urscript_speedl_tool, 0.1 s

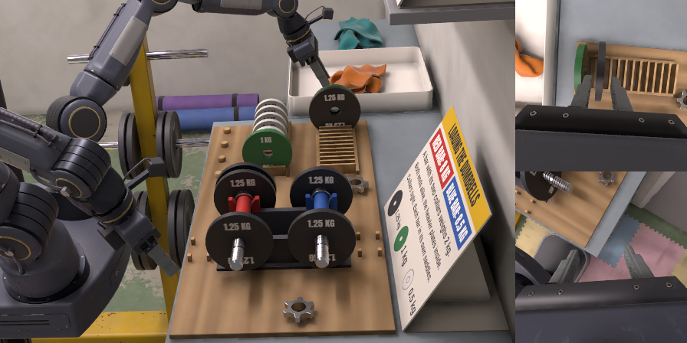R -217 781 1128, 37 90 23, 52 0 -85, 69. L 106 844 1957, 44 90 -2, -5 0 -100, 29. Base. Camera 1853, -4 49 87, 100 7 0

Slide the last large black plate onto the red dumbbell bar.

speedl(in_tool([0.000, 0.000, 0.000, 0.00, 0.00, 0.00]), a=5) # right
rq_move(96) # right
speedl(in_tool([0.004, -0.005, 0.044, 0.00, 0.00, 0.00]), a=5) # left
rq_move(188) # left
set_base([0.000, 0.000, 0.00])
